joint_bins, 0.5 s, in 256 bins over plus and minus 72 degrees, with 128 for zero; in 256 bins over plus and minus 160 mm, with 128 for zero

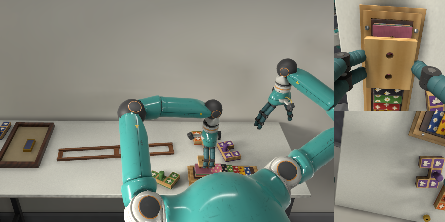R joints 152 112 -84 114 -63 115 129, 378 -392 213, 0 1 -100, 0 100 1, 126, tips 0 -75 146, 12 74 147, -12 74 147. L joints 151 29 -89 97 -62 79 77, 379 -107 93, -1 2 -100, 95 -32 -2, 51, tips 0 34 145, 12 -34 146, -12 -34 146. Torso joints 293. Base. Camera -578 433 1063, 77 -30 -57, -35 -94 2

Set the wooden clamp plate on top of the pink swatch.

128 128 128 128 128 128 128 255 128 128 128 128 128 128 128 128 128 128 126 128 127 127 127 128 72 128 128 128 128 128 128 128 128 128 128 128 128 128
